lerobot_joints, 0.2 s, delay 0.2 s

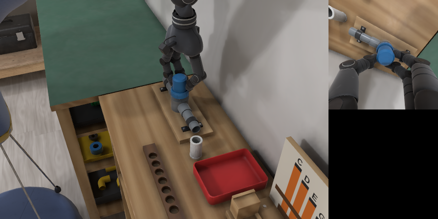R joints -36 139 29 127 -52 19 63, 618 -318 887, 1 1 -100, -14 99 0, 21, tips 0 -21 175, 15 32 178, -15 12 174. Torso joints 533. Camera 151 -950 1466, 40 64 -66, 83 -56 -3
{"j1.pos": -36.1, "j2.pos": 139.4, "j3.pos": 29.3, "j4.pos": 126.5, "j5.pos": -52.2, "j6.pos": 19.2, "j7.pos": 63.2, "grip.pos": 14, "thumb_x.pos": 0.0, "thumb_y.pos": -21.4, "thumb_z.pos": 175.0, "index_x.pos": 15.2, "index_y.pos": 31.9, "index_z.pos": 178.4, "middle_x.pos": -15.2, "middle_y.pos": 11.8, "middle_z.pos": 173.7, "t1.pos": 532.9}

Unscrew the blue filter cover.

{"j1.pos": -34.5, "j2.pos": 141.9, "j3.pos": 26.4, "j4.pos": 127.3, "j5.pos": -48.9, "j6.pos": 20.1, "j7.pos": 18.3, "grip.pos": 4, "thumb_x.pos": 0.0, "thumb_y.pos": -4.2, "thumb_z.pos": 168.5, "index_x.pos": 15.2, "index_y.pos": 8.8, "index_z.pos": 172.4, "middle_x.pos": -15.2, "middle_y.pos": 8.8, "middle_z.pos": 172.6, "t1.pos": 533.0}
